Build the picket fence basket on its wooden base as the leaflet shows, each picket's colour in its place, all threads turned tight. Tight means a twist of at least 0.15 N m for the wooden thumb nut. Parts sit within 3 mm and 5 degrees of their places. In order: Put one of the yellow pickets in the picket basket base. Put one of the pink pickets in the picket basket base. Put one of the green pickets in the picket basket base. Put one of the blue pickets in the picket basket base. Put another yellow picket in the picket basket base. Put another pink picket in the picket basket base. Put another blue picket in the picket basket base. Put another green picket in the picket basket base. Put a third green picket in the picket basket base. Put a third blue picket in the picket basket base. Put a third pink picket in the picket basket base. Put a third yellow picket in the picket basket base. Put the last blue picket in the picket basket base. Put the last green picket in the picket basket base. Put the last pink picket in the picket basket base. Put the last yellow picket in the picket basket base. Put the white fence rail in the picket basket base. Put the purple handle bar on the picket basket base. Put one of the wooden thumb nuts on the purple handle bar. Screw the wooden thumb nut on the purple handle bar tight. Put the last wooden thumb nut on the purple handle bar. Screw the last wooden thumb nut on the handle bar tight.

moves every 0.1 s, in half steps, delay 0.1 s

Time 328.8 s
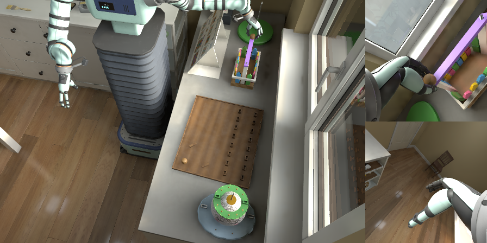C558 R380756446500600500478500402081t513490603i518589604m503590605e349755517 L594796574500600499410500544029t513482605i518440606m503440605e502750590

L497498499502502499500t500495500m500505500
Lt499500500i500501500m500505500
L497496499500504500500t500494498i500505498m500502499
L497496499500508500500t502482494i499513496m500505497
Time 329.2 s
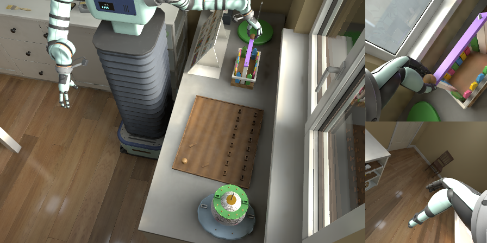C558 R380756446500600500478500402081t513490603i518589604m503590605e349755517 L594796574500600500411500545025t513480605i518442606m503443606e502750590

L497498499500530500500t503472489i499519493m501508496e515492504
L497496499500556500500t503471489i499519493m501509496
L498496501500566500500i499520493m501509497
L498496501500562500500
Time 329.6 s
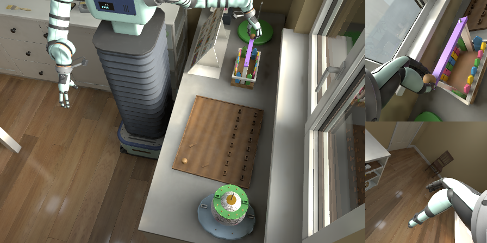C558 R380756446500600500478500402081t513490603i518589604m503590605e349755517 L594796574500600500428500570021t513477604i517443605m503444605e506748591

L497494499500538500500t502473489
L497494499500514500500
hold
hold
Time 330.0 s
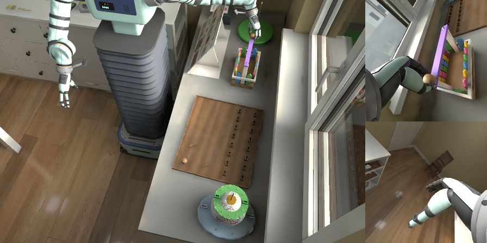C558 R380756446500600500478500402081t513490603i518589604m503590605e349755517 L594796574500600500447500585021t514477604i516443605m503444605e512744592

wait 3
L497494499
hold
hold
L497494499500528500500e526494494
L497494499500558500500
L497494499500568500500
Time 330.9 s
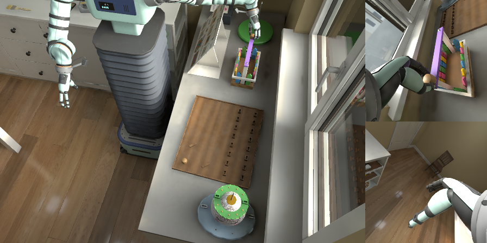C558 R380756446500600500478500402081t513490603i518589604m503590605e349755517 L594796574500600500460500592021t514477604i516443605m503444605e515744591

L497494499500562500500
L497494499500538500500t500473489i501520493
hold
hold
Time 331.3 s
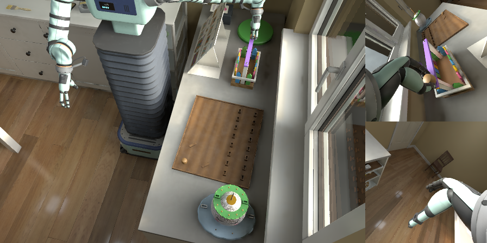C558 R380756446500600500478500402081t513490603i518589604m503590605e349755517 L594796574500600500496500600021t513477604i518443605m503444605e526739589

L497494499500496500500t501479493i499515495m500507497
L497494499500490500500t501493498i499505499m500503499
L499494498502468499500t502501500i499499500m500501500
L499494498500446500500t502501500i499498500m500499500
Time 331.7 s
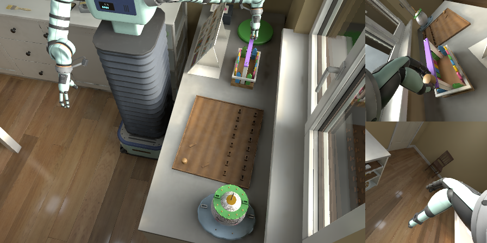C558 R380756446500600500478500402081t513490603i518589604m503590605e349755517 L594796574500600500489500599023t512478604i519443605m503443605e525739589

L497494499500438500500t501501500i499498500m500498500e443526511
L496496500500436500500t500501500i500498500m500497500
L496498497500436500500t500506500i500495500m500494500
L498498496499438498500i500494500
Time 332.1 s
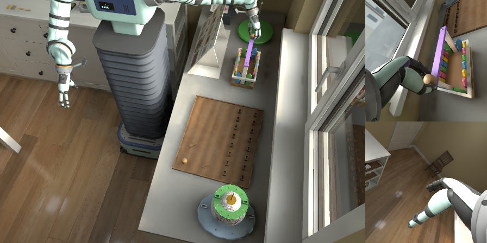C558 R380756446500600500478500402081t513490603i518589604m503590605e349755517 L594795574499600500450499586027t513480604i518440606m503441605e513744592

L499498498499438498500t500504500i500497500m500497500e453524495
L497496499500440500500
L497496499500462500500
hold
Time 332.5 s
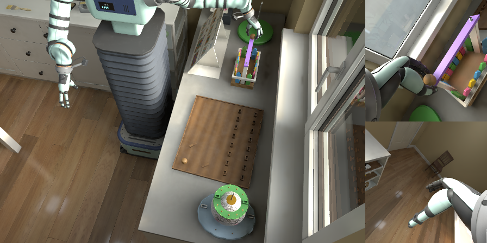C558 R380756446500600500478500402081t513490603i518589604m503590605e349755517 L594796574499600500414500551037t513485604i518436606m503436606e504748591

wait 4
L499498498
hold
hold
hold
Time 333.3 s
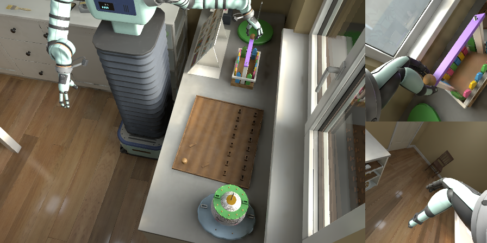C558 R380756446500600500478500402081t513490603i518589604m503590605e349755517 L594796574499600500413500549037t513485604i518436606m503436606e503749591

L498498501t500494500i500506500m500506500
L498498501500502500500
L497496499i500506500m500506500
L497496499500502500500t500496500i500506500m500506500
Lt500499500i500501500m500503500
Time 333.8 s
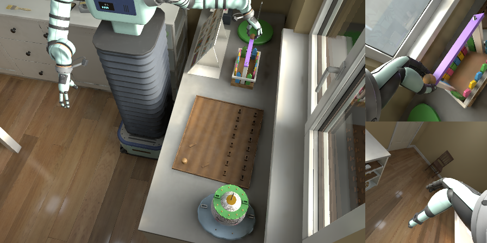C558 R380756446500600500478500402081t513490603i518589604m503590605e349755517 L594796574499600500413500550026t513480604i518441606m503442606e503749591

L497496499502502499500t501490498i499508498m500504498
L497496499502504499500t502479494i499515495m500507497
L497496499500508500500t503471489i499520493m501510496
L496496502500530500500t503473489i499519493
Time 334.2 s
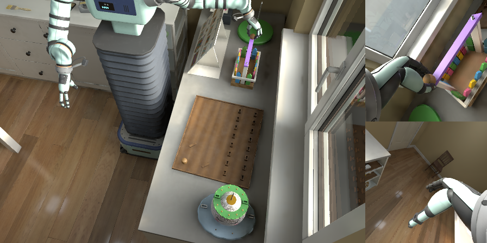C558 R380756446500600500478500402081t513490603i518589604m503590605e349755517 L594796574500600500415499552022t513478604i518443605m503443605e503749591

L498496501500556500500t503472489i499520493m501511496e534482505
L498496501500566500500
L497494499500562500500
L497494499500538500500
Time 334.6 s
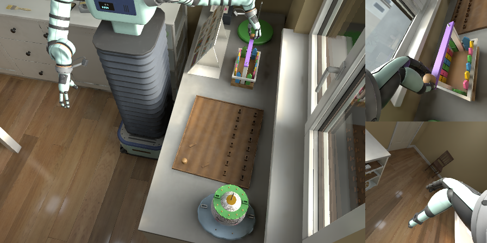C558 R380756446500600500478500402081t513490603i518589604m503590605e349755517 L594796574500600500443500582021t513477604i520444605m504443605e510745592

L497494499498514501500
hold
hold
hold
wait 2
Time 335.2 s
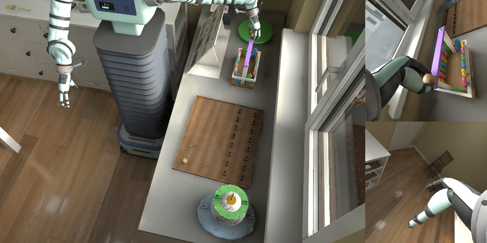C558 R380756446500600500478500402081t513490603i518589604m503590605e349755517 L594796574499600500452500588021t513477604i520444605m504444605e514743592

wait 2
L496494500502528499500
L496494500502558499500
L497494499500568500500t504472488i497520492
L499492498500562500500
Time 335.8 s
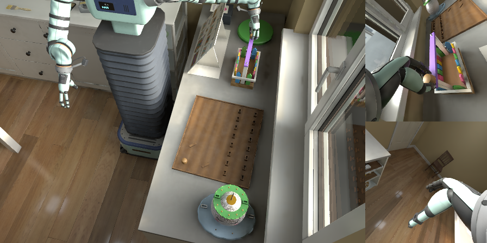C558 R380756446500600500478500402081t513490603i518589604m503590605e349755517 L594796574500600500473500596021t513477604i520445605m504444605e519741591

L499492498500538500500
hold
hold
hold
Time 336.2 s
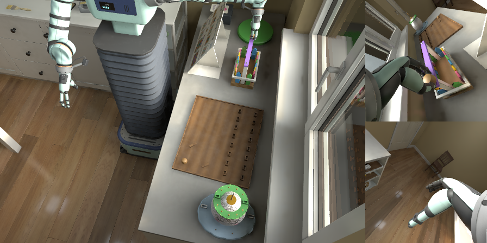C558 R380756446500600500478500402081t513490603i518589604m503590605e349755517 L594796574500600500503500600021t514478604i520445605m504444605e528737589

hold
L497494499500496500500t502478492i497515495m500508497
L497494499500490500500t501492498i499505499m500503499
L496494497500468500500t500501500i500499500m500499500
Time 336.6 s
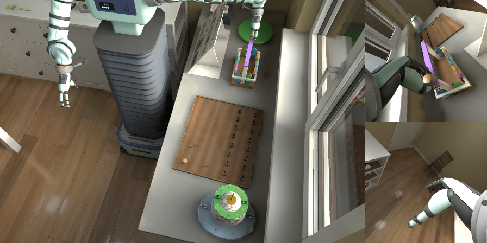C558 R380756446500600500478500402081t513490603i518589604m503590605e349755517 L594796574500600500500500600021t513478604i519444606m504444605e528737589

L496494497500446500500t500501500i501499500e447526515
L496494497500432500500t500501500i501498500m500498500
L497496499500426500500t501501500i500498500m500498500
L497496499501424497500t501504500i500495500m500494500
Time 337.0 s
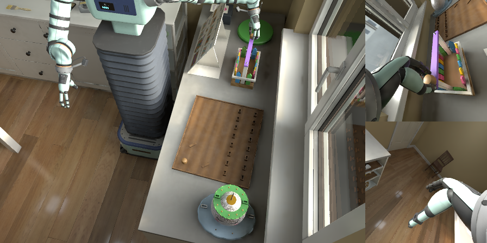C558 R380756446500600500478500402081t513490603i518589604m503590605e349755517 L594796574499600500458499591026t513481605i520442606m504442606e518742592

L498498496501424497500t500505500i499494500m500494500e439526499
L498498496499430498500i498495500m500496500
L499498498499438498500t499502500
L497498499500464500500
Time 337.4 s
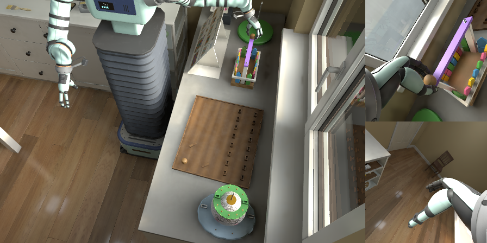C558 R380756446500600500478500402081t513490603i518589604m503590605e349755517 L594795574500600500417500555036t513485605i519436606m504436606e505746592

L497496499500488500500i499500500
hold
hold
L499498498
hold
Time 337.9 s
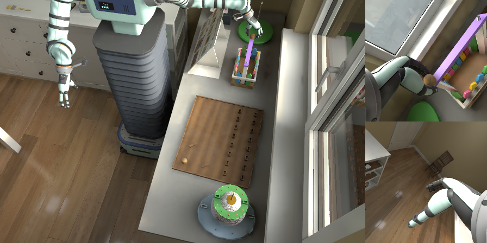C558 R380756446500600500478500402081t513490603i518589604m503590605e349755517 L594796574500600500411500546037t513486605i518436606m504436606e502748592

L499498498
L499500498
hold
hold
hold
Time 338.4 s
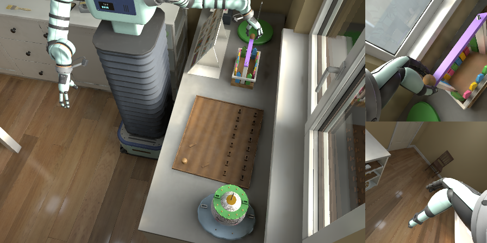C558 R380756446500600500478500402081t513490603i518589604m503590605e349755517 L594796574500600500411500546037t513486605i518436606m504436606e502748592

L498496501500502500500t500495500i500506500m500506500
L496496502
L496496500500502500500t500495500i500507500m500506500
L497496499t500495500i500507500m500506500
L500496500500502500500t500496500i500502500m500501500
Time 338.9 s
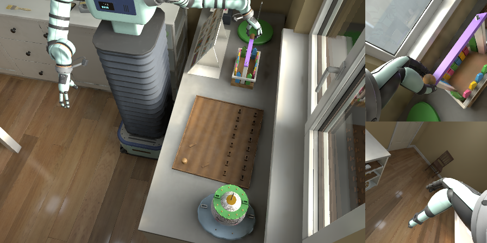C558 R380756446500600500478500402081t513490603i518589604m503590605e349755517 L594796574500600500412500547027t513481605i518441606m504441606e502748592

Lt499500500i500503499m500502499
L496496500500502500500t500489497i500510497m500505498
L497496499500508500500t502478493i499517495m500509497
L498496501500532500500t503471489i499521492m500511496e517494503
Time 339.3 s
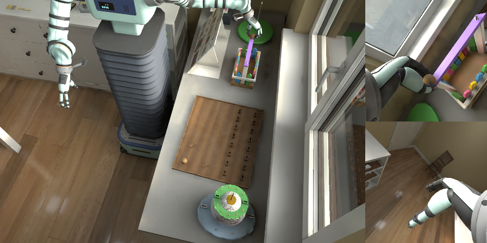C558 R380756446500600500478500402081t513490603i518589604m503590605e349755517 L594796574500600500412500548024t513480605i518443606m503443606e503748592

L496496502500556500500t503472489
L498496501500566500500t502472489i499522492m501511496
L498496501500562500500
L498496501499538498500i498521492
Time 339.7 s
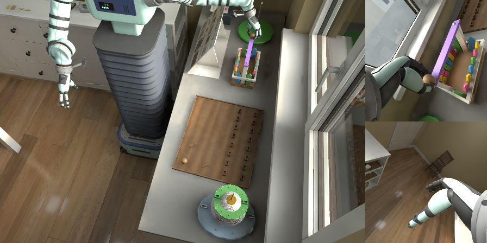C558 R380756446500600500478500402081t513490603i518589604m503590605e349755517 L594796574499600500435500576021t513478604i519445606m503444605e509744593

L498496501500514500500
hold
hold
L498496501502528499500
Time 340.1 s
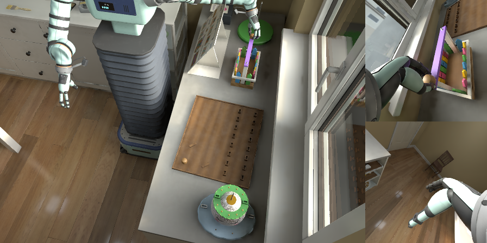C558 R380756446500600500478500402081t513490603i518589604m503590605e349755517 L594796574500600500449500586021t513478604i519445606m503444606e513743593

L498496501500558500500t502478492i498516494m501509496
L499496503500568500500t502477492
L501496502500564500500t502474490i499519493m501510496
L500496500500538500500t502472489i499521492m501511496
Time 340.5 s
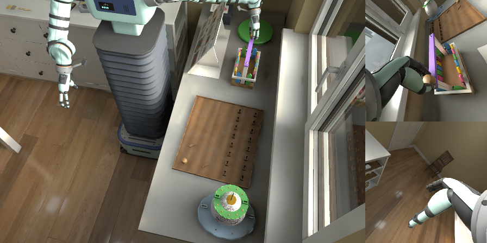C558 R380756446500600500478500402081t513490603i518589604m503590605e349755517 L594796574500600500482500598021t514478604i518445606m503444605e522739591

L500496500500512500500
hold
hold
hold
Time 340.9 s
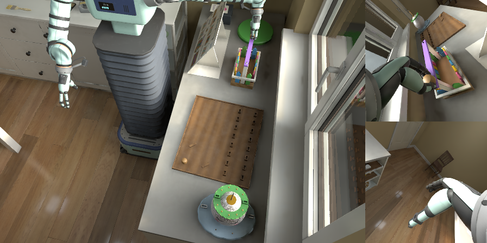C558 R380756446500600500478500402081t513490603i518589604m503590605e349755517 L594796574500600499499501600021t514478604i517445606m504444606e527737589

L500496500
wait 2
Lt500475491i500518493m500510496
Lt500489497i500508498m500504499
Lt500501500i500499500m500499500
L500496500502500499500t500501500
Lt500502500i499499500m500498500
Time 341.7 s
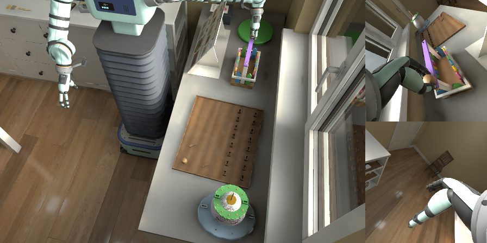C558 R380756446500600500478500402081t513490603i518589604m503590605e349755517 L594796574500600500499500600023t514479604i517444606m503443606e527737589

Lt500502500i499499500m500498500
Lt500504500i499496500m500496500
Lt499506500i500493499m500494499
Lt499504500i501494499m500496499
